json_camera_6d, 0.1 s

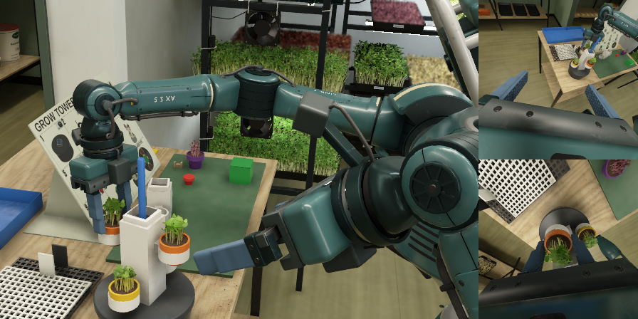R -215 102 1042, 5 94 34, 60 -30 74, 49. L 12 70 569, -67 27 70, 63 -29 72, 110. Base. Camera 737, 4 -91 -41
{"right": {"position": [-0.215, 0.102, 1.042], "rotation": [-0.795, -0.169, 0.583, 0.604, -0.302, 0.737], "gripper": 0.049}, "left": {"position": [0.012, 0.070, 0.569], "rotation": [-0.397, -0.917, -0.025, 0.631, -0.293, 0.718], "gripper": 0.110}, "base": [0.000, 0.000, 0.000]}

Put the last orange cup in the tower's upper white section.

{"right": {"position": [-0.215, 0.102, 1.042], "rotation": [-0.795, -0.169, 0.583, 0.604, -0.302, 0.737], "gripper": 0.056}, "left": {"position": [0.012, 0.070, 0.569], "rotation": [-0.397, -0.917, -0.025, 0.631, -0.293, 0.718], "gripper": 0.110}, "base": [0.000, 0.000, 0.000]}
